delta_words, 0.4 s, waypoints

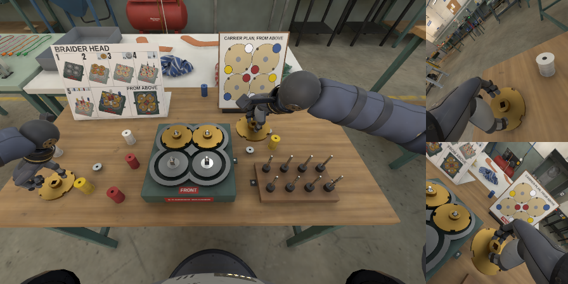R 129 397 385, 0 100 1, -19 -1 98, 24, tips 15 27 124, 24 67 125, 5 66 125, -10 43 55, -22 42 51. L -530 525 260, 0 100 0, 93 0 36, 54, tips 15 -12 124, 24 -81 126, 6 -81 125, -10 -40 66, -21 -39 60. Base. Head 0 52. Camera 570, 0 79 62, 100 0 0

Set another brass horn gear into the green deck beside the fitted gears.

R left 122 down 22 near 71 cw 5 close 15t504533487i497483495m500484493r500499500l501499500 L left 4 down 5 near 1 ccw 1 close 1t500500500i500500500m500500500r500500499l500500500 B500500500
